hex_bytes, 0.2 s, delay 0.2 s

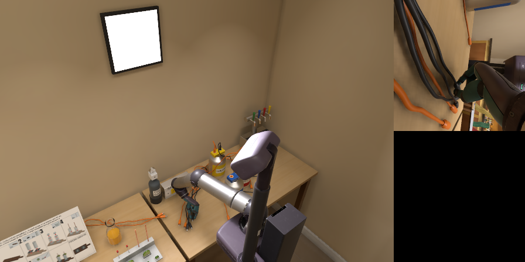R -29 1464 1084, -5 71 -70, 100 0 -7, 1, tips 14 36 124, 15 60 126, 6 44 65, -10 41 57, -21 40 52. Base. Camera 2266, 0 58 81, 100 0 0

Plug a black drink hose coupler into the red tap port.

737749639A2A84387AFFF7FF8547DC80D7C27DA80080D8027F58127F3800800800800800800
